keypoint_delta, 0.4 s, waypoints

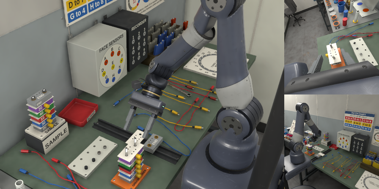R -12 749 820, -37 71 -59, -85 -1 52, 61. Base. Camera 943, 1 59 81, 100 -1 0

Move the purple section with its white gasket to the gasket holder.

R491548486499500500500500500 B500500500
